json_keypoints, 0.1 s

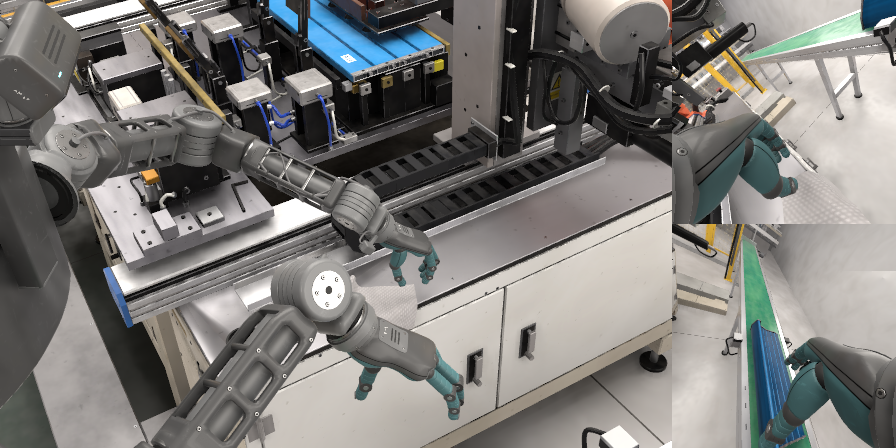R 626 -113 1088, 0 0 -100, 100 0 0, 96, tips 15 -12 123, 21 106 124, 4 106 125, -13 107 122. L 608 444 780, 1 0 -100, -96 -29 -1, 32, tips 15 -24 125, 21 -70 125, 4 -70 125, -12 -71 122. Base. Camera 675 -799 1917, -14 77 -62, 99 11 -7
{"right": {"points": [626.5, -112.8, 1208.0, 568.4, -112.7, 1088.0, 684.4, -112.8, 1088.0], "thumb": [14.9, -12.0, 123.1], "index": [21.1, 105.6, 124.2], "middle": [3.9, 106.3, 125.3], "ring": [-12.5, 106.7, 121.6]}, "left": {"points": [607.2, 444.8, 899.6, 583.3, 437.0, 779.5, 632.7, 451.8, 779.8], "thumb": [15.2, -23.6, 124.7], "index": [21.0, -69.9, 125.5], "middle": [4.1, -70.5, 125.1], "ring": [-12.4, -71.2, 121.6]}, "base": [0.0, 0.0, 0.000]}

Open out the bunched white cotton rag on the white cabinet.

{"left": {"points": [607.5, 447.0, 880.6, 583.6, 439.2, 760.5, 632.9, 454.0, 760.8], "thumb": [15.4, -23.6, 124.7], "index": [21.0, -70.1, 125.5], "middle": [4.2, -70.1, 124.8], "ring": [-12.5, -71.5, 121.7]}, "base": [-0.1, -0.1, 0.000]}
